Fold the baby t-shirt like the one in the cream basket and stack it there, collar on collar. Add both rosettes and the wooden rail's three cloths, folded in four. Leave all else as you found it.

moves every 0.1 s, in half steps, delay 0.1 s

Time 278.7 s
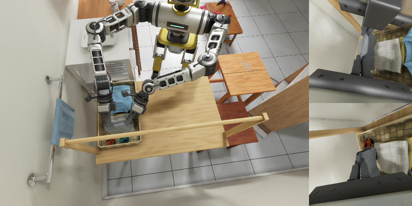C567 R447687296503570429491571570004e430643405 L468687299449557436491571570004e564645358

hold
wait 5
R501506494498500500500 L501504494498500500500
R502510488494500499500 L502510488494500499500
R505518483492500499500 L503518482492500499500
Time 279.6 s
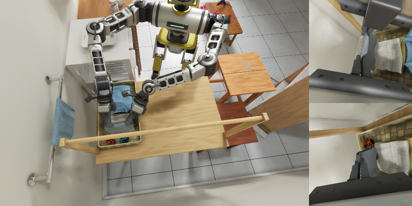C567 R447688295503570428492572569004e430643405 L469687298449557435492571569004e564645358

R504520478490500498500 L503522480490500500500
R503526484490500500500 L502526486490500500500
R501528494492500501500 L501528494
R499528504 L500528502496500499500
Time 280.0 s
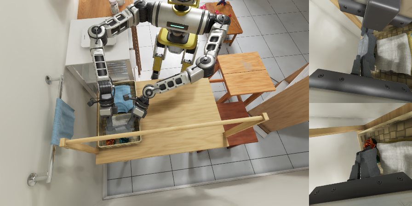C567 R448693292504565424492576564004e431647404 L469692295449553432492576565004e563648358

R498528512 L500528510500500500500
R497522520506500499500 L499520520506500499500
R496514526510500500500 L498512524510498500500
R496508532512500502500 L494510532512498500500
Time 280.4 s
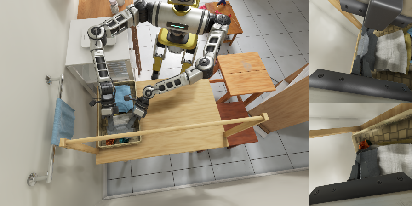C567 R448698295504566425492575566004e430649405 L469697298449554433492575566004e563651358

R494508535514500502500 L494510535514498500500
R494508533514500502500 L496510536514498500500
R496512532516500501500 L496510532514498500500
R497514528518500501500 L495514528519498497500
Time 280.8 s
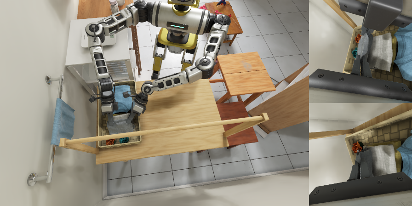C567 R446700302503573432491568573004e427647408 L468699305450560438491568573004e563651358

R497516526520500501500 L496518526521498496500e487496504
R496518522522500504500e510488488 L498520522523496496500
R497520516522498504500 L497520518523496498500
R500520510522498502500 L498520512523496498500
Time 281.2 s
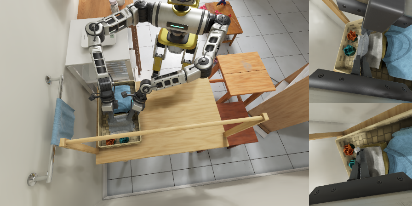C567 R446703307502583444490556582004e428646408 L467703310453571447490555583004e562651359

R499522508522500500500 L499522506521496496500
R499522504522500502500 L499522504523496496500
R499522504522500502500 L501522504523498498500
R499518504518500501500 L501518504516498499500
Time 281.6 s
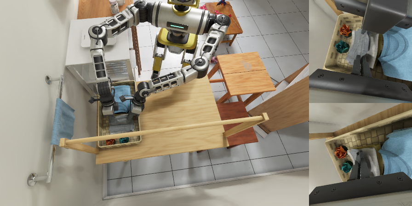C567 R446708309501591458489542590004e432646403 L467708312456580459489541591004e558654360

R500512502514500500500 L500512502513498498500
hold
L500502500
hold
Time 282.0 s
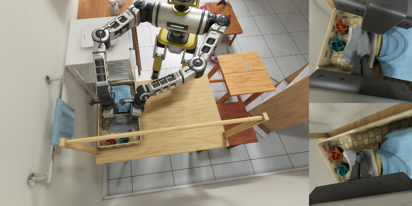C567 R446710309501594466489534593004e436648399 L467710312457583465488534593004e556656362

hold
R499500504502500500510 L500500502502500500506
R499500506506500501516 L499498504506500501516
R499498508508500501500 L499498506508500501500
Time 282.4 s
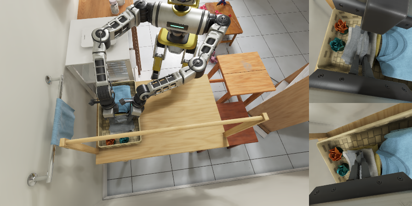C567 R445710310501594466489533594019e436648399 L467710313457583465488533594021e556656362

R501496506508500501508 L499496508506500501508
R501490508 L498490510504500501500
R500480510500500500506 L500480510502500500506
R498468512 L500468512
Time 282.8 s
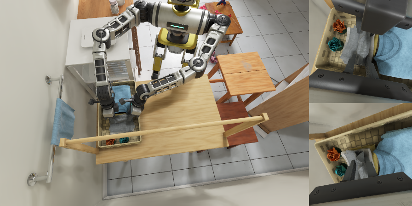C567 R445709311500596470488529595034e437647398 L467708314456584469488529595035e556656362

R498458512 L502458513498500500500
R499454508 L507454507
R497452504498500500500 L510452504498500500500
R498454502496500499500 L513454506496500499500e518462491
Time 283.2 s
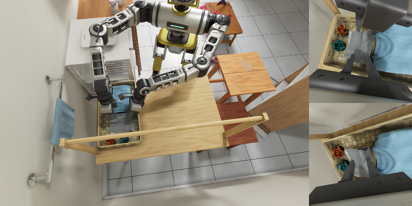C567 R445700313500595470488530595034e435642401 L467699316456584468488530595034e558651360

R499456504494500497500 L515456505494500497500e521460494
R504458503492498497500 L520458503492500497500e524470492
R504458501490498496500 L524458504492500499500e528476489
R504460501492498497500 L528460505492500499500e532474489
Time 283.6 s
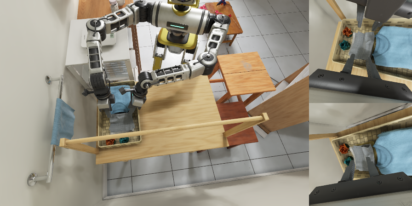C567 R445690314502594465488535593034e432638404 L471690317458583464489535593034e563644358

R504460501492500497500 L528462503492500497500e532472493
R504468501492500497500 L524468502492500497500e523474496
R502476500 L516478501
R500490500498498498500 L508488501498498500500
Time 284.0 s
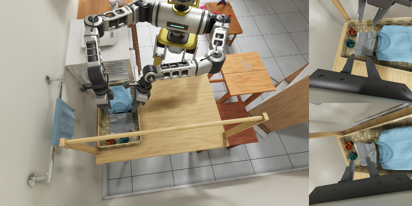C567 R446683314504591460489540591034e430636407 L477682318459582459489540591034e569638357

hold
R500502500500500500500 L500500500
hold
hold
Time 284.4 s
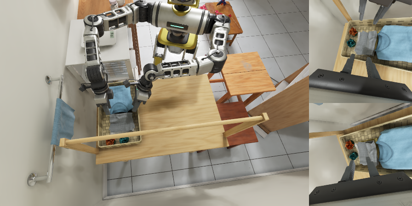C567 R446682314505591460489541591034e430636407 L477681318459581458488541591034e570637357

R499514492 L513492504500500498509
R499530482 L529482509501500496524
R499550469 L546472514501498494500
R500560464 L558466518502496490537
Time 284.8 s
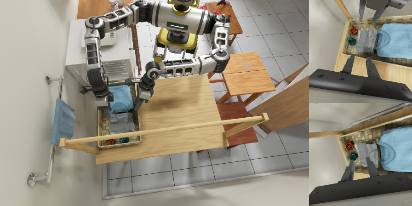C567 R446686311505591460489541591034e431637405 L481679320461582459489540591034e573636356

R501560470 L563464521502496490500
R500550480 L565470526502496490540
R499540494 L566476528502494490510e546470502
R499534504 L566478530502494488510e546468506
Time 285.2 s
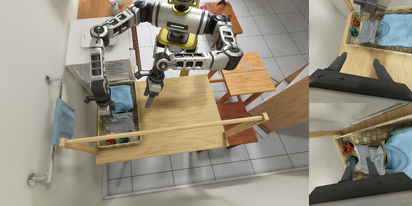C567 R446698306505591460489541591034e436644400 L495672325468585458489541591080e583630355

R499528508 L567482532502496488500
R498524510 L567484534502496488508
R498522514 L569486536502494488500
R497522516 L568486538502494488509
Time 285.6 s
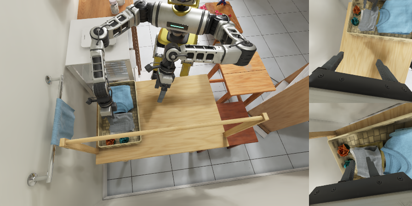C567 R446704307505591460489541591034e434646401 L510668332477588458489541591097e593625357

R498522514 L567486536502496488500
R498520514 L565486536502496488504
R500518512 L554490530502496490500
R501514508 L539492521501496494500
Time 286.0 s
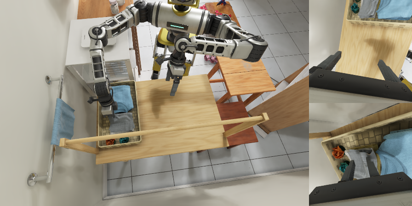C567 R445709311505591460489541591034e432648403 L524665340485590458489541591110e603621359

L521496510e513490506
hold
hold
hold
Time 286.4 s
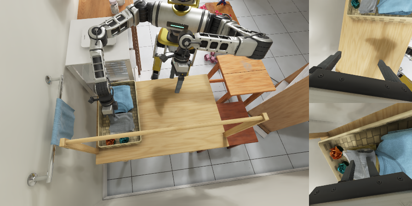C567 R445710311505591460489541591034e431648404 L528664342487590458488541591110e606620360

R500484500
R500464502
R500442502
R499432504500500500513
R501426508e496462511
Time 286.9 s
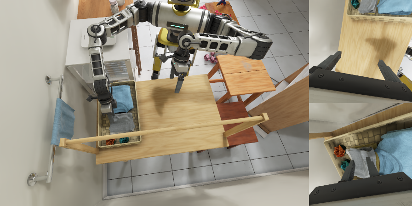C567 R445703311505591459489541591034e431645405 L528664342487590458488540591110e606620360

R503428515500500500525e496458511
R510432524e490464521
R516434535500500500516
R519436542
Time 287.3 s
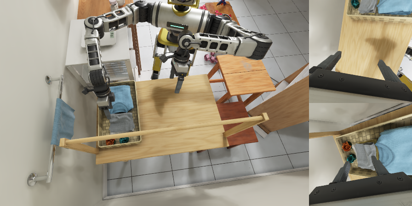C567 R446687315505591459489541590064e429637408 L528664342487590458488540591110e606620360

R518440546500500500512
R518446550
R517450554502500498512
R517454556
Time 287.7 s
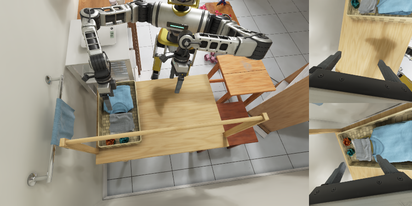C567 R450674325505591459488541590092e425631415 L528664342487590458488540591110e606620360

R515458555500500500506
R512466549
R510474534
R505486517
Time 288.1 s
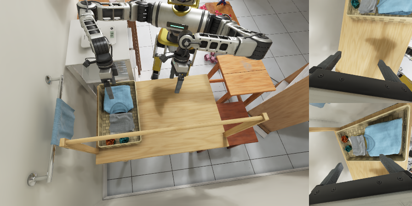C567 R453665336505591459489541590110e421628423 L527664342487590458488540591110e606620360

hold
hold
hold
hold
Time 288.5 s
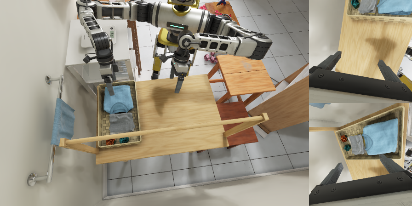C567 R454663338505591459489541590110e421628425 L527664342487590458488540591110e606620360

hold
hold
hold
hold
